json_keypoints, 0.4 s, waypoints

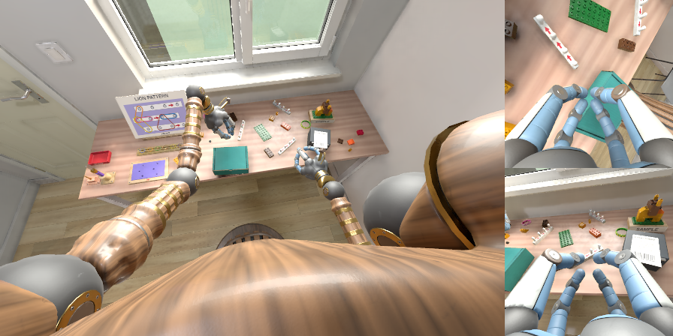R 498 -375 900, 91 4 -41, -30 -63 -72, 30, tips 0 -25 179, 25 0 179, 0 25 178, -24 0 179. L 714 -17 887, -20 -38 -90, -19 -89 42, 15, tips 0 17 179, 17 0 179, 0 -17 179, -17 0 178. Base. Camera 94 -15 1710, 42 -9 -90, -22 -98 0
{"right": {"points": [388.3, -380.4, 949.5, 505.0, -359.8, 918.2, 490.2, -391.0, 882.3], "thumb": [0.0, -24.8, 178.9], "index": [24.8, -0.1, 179.0], "middle": [0.2, 24.6, 178.3], "ring": [-24.4, 0.0, 178.5]}, "left": {"points": [737.7, 29.1, 994.8, 710.6, -32.4, 893.9, 717.3, -1.5, 879.3], "thumb": [0.0, 17.4, 178.8], "index": [16.7, 0.4, 178.6], "middle": [-0.4, -17.1, 178.9], "ring": [-17.2, 0.2, 178.5]}, "base": [0.0, 0.0, 0.000]}

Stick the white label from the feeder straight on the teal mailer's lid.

{"right": {"points": [384.3, -466.3, 920.3, 504.2, -452.8, 899.0, 490.6, -482.5, 861.5], "thumb": [0.0, -24.8, 178.6], "index": [25.3, -0.1, 178.8], "middle": [0.2, 25.0, 178.5], "ring": [-24.7, 0.0, 178.7]}, "left": {"points": [724.2, 23.0, 1005.7, 696.5, -19.5, 895.6, 712.4, 10.4, 885.7], "thumb": [0.0, 17.0, 178.4], "index": [17.7, 0.4, 179.0], "middle": [-0.4, -17.8, 179.4], "ring": [-18.2, 0.3, 178.9]}, "base": [-0.5, 0.0, 0.000]}
